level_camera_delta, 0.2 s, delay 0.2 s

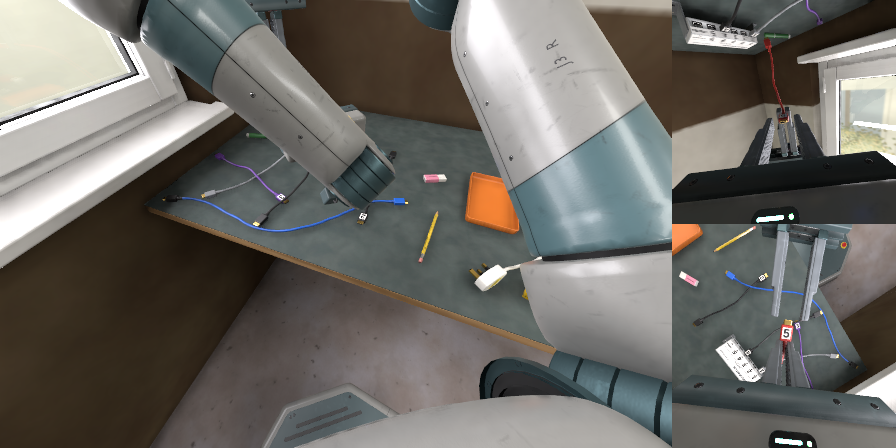R -111 190 545, 7 99 -13, -90 0 -44, 7. L -84 190 487, -44 0 90, -90 0 -44, 38. Camera 1252, 0 75 67, 100 0 0

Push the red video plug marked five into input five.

R500500500500500500493 L486501529500500500500
